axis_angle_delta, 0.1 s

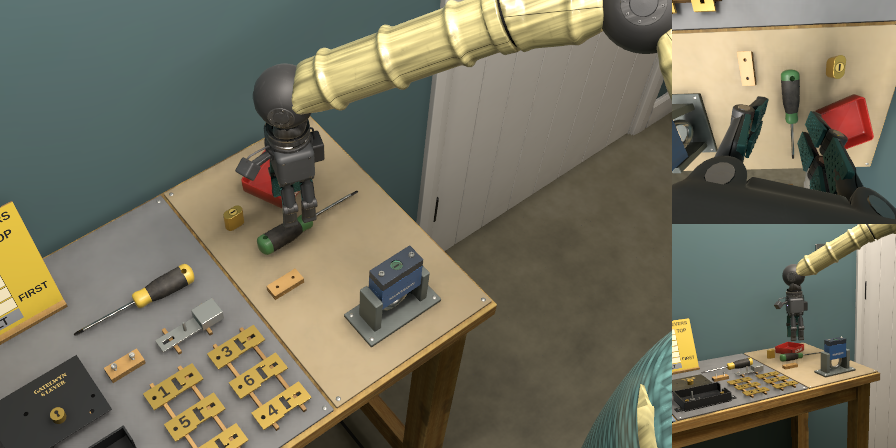R 697 318 108, 0 -1 -100, 100 0 0, 52. Camera -180 530 1262, 57 -18 -80, -31 -95 0

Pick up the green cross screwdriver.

position: 0.5 1.7 -3.0; rotation: 0.00 0.00 1.00 15.0; gripper: 5.1
